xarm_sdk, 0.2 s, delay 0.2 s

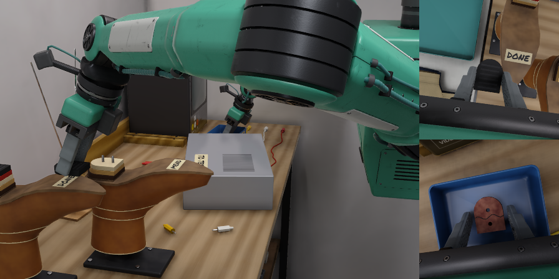R 547 -715 821, 42 -8 -90, -18 -98 1, 55. L 608 329 1097, 41 -1 -91, -2 -100 0, 40. Base. Camera 223 1058 1391, 20 -93 -31, -98 -21 0
right.set_servo_cartesian([546.5, -714.7, 821.0, 179.7, -25.6, -10.4])
right.set_gripper_position(428)
left.set_servo_cartesian([607.6, 329.0, 1096.7, 179.9, -24.4, -1.2])
left.set_gripper_position(306)
base.move(0.0, 0.0, 0.0)

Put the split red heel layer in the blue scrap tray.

right.set_servo_cartesian([546.0, -714.6, 829.3, 179.6, -25.7, -10.3])
left.set_servo_cartesian([607.4, 329.1, 1097.0, 179.8, -24.4, -1.1])
left.set_gripper_position(231)
base.move(0.0, -0.1, 0.0)
